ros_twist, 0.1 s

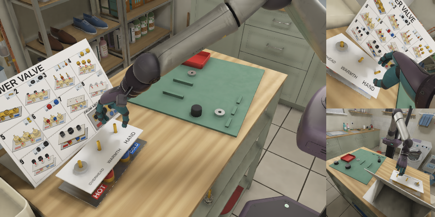R 619 396 985, 0 0 -100, 97 26 0, 50, tips 15 14 124, 24 79 125, 7 79 125, -10 40 65, -21 39 59. Base. Camera 117 830 1577, 45 -62 -64, -81 -59 0

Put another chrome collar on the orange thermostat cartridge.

twist: {linear: {x: 0.022, y: -0.241, z: -0.034}, angular: {x: 0.00, y: 0.00, z: 0.00}}
gripper: {position: 0.050}
thumb: {thumb_x: 0.000, thumb_y: 0.000, thumb_z: 0.000}
index: {index_x: 0.000, index_y: 0.000, index_z: 0.000}
middle: {middle_x: 0.000, middle_y: 0.000, middle_z: 0.000}
ring: {ring_x: 0.000, ring_y: 0.000, ring_z: 0.000}
little: {little_x: 0.000, little_y: 0.000, little_z: 0.000}
cmd_vel: {linear: {x: 0.000, y: 0.000}, angular: {z: 0.00}}
